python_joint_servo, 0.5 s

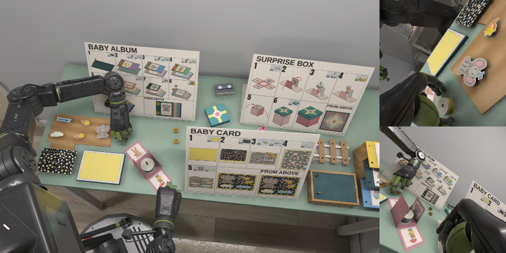R joints 49 37 -87 124 2 -36 60, 364 64 113, 23 45 -86, 52 69 50, 0, tips 21 44 80, 18 45 123, 6 44 75, -10 40 66, -22 38 59. L joints 11 64 -23 86 104 -89 -130, 336 379 16, 20 -17 -97, 61 79 -1, 52, tips 15 -13 124, 23 -80 125, 6 -80 125, -10 -40 66, -21 -39 60. Torso joints 456. Base. Camera 328 -180 1147, 20 37 -91, 88 -47 0
right.servo_j([0.861, 0.653, -1.522, 2.168, 0.031, -0.624, 1.040])
right.gripper.move(0.000)
right.move_thumb(0.021, 0.044, 0.080)
right.move_index(0.018, 0.045, 0.123)
right.move_middle(0.006, 0.044, 0.075)
right.move_ring(-0.010, 0.040, 0.066)
right.move_little(-0.022, 0.038, 0.059)
left.servo_j([0.198, 1.113, -0.405, 1.506, 1.810, -1.558, -2.276])
left.gripper.move(0.052)
left.move_thumb(0.015, -0.013, 0.124)
left.move_index(0.023, -0.080, 0.125)
left.move_middle(0.006, -0.080, 0.125)
left.move_ring(-0.010, -0.040, 0.066)
left.move_little(-0.021, -0.039, 0.060)
torso.move(0.456)
base.move(0.000, 0.000, 0.000)

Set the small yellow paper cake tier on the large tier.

right.servo_j([0.863, 0.651, -1.522, 2.166, 0.033, -0.625, 1.039])
right.move_thumb(0.022, 0.044, 0.080)
right.move_index(0.017, 0.047, 0.124)
right.move_middle(0.006, 0.044, 0.076)
right.move_ring(-0.010, 0.040, 0.067)
left.servo_j([0.198, 1.111, -0.407, 1.504, 1.805, -1.553, -2.278])
left.gripper.move(0.040)
left.move_thumb(0.015, -0.020, 0.124)
left.move_index(0.023, -0.075, 0.125)
left.move_middle(0.006, -0.072, 0.125)
